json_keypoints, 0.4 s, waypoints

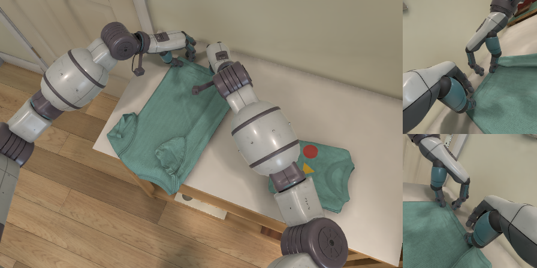R 939 52 807, 22 14 -97, 83 50 26, 18, tips 21 39 153, 30 77 155, 6 77 155. L 935 165 808, 21 -19 -96, -75 60 -28, 18, tips 21 -39 154, 30 -77 155, 6 -78 155. Base. Camera 360 -210 1743, 34 21 -92, 40 -91 -6
{"right": {"points": [912.9, 35.4, 923.3, 923.5, 43.0, 802.5, 954.6, 61.6, 812.3], "thumb": [21.1, 38.9, 153.0], "index": [29.8, 77.0, 154.6], "middle": [5.6, 76.9, 154.8]}, "left": {"points": [909.9, 187.8, 922.8, 921.2, 176.6, 802.3, 949.7, 153.9, 813.1], "thumb": [21.2, -39.0, 153.7], "index": [29.5, -77.3, 155.0], "middle": [5.7, -77.5, 154.9]}, "base": [0.0, 0.0, 0.000]}

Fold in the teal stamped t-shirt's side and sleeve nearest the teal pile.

{"right": {"points": [920.5, 38.7, 920.0, 932.0, 46.9, 799.3, 962.7, 65.8, 809.3], "thumb": [20.8, 39.0, 152.9], "index": [29.8, 76.9, 154.6], "middle": [5.6, 76.8, 154.8]}, "left": {"points": [913.0, 191.0, 920.8, 924.5, 181.1, 800.1, 954.7, 157.3, 811.5], "thumb": [19.7, -36.9, 154.2], "index": [29.5, -77.5, 155.0], "middle": [5.7, -77.7, 155.0]}}
